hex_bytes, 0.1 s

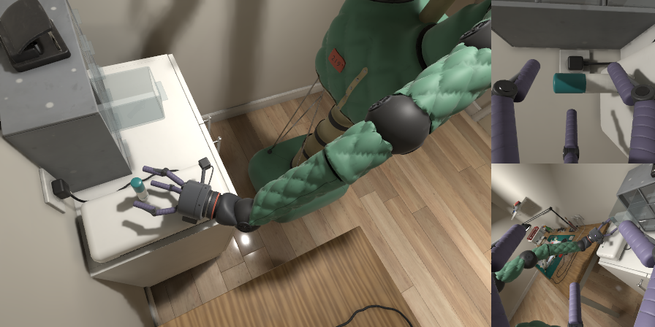R 20 252 744, -30 7 -95, -92 23 31, 102. L -142 618 234, -96 5 26, 18 86 47, 80. Camera 767, 13 89 44, 99 -14 0

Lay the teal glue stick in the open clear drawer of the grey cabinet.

8007FD7FC8008008000017F880A826800800800373
